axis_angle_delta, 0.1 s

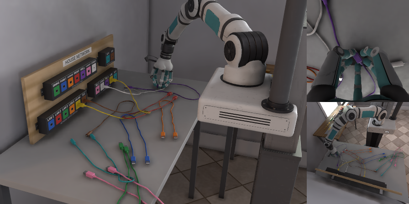R 516 -512 19, 14 11 -98, -77 -61 -18, 30, tips 0 -23 147, 22 -7 147, 13 19 146, -14 18 147, -22 -7 147. Base. Camera -9 1155 707, 29 -86 -41, -94 -33 3

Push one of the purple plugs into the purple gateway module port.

position: 0.0 0.0 -0.1; gripper: 3.0; thumb: 0.0 0.1 0.0; index: 0.0 0.0 0.0; middle: 0.0 0.0 0.0; ring: 0.0 0.0 0.0; little: 0.0 0.0 0.0
base: 0.0 0.0 0.0
